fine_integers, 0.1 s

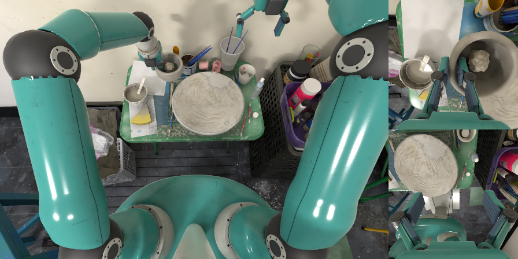R 577 -191 335, 0 0 -100, 0 -100 0, 96. L 636 132 146, 28 0 -96, 0 -100 0, 14. Camera 119 -1 736, 39 -1 -92, -2 -100 0
57688,-19064,33510,-31411,5,48,9600,63555,13150,14562,-31073,-7,-4484,1447

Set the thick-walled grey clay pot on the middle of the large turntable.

57693,-19063,33506,-31412,4,13,9600,59925,8932,14518,-31148,-1,-4377,17
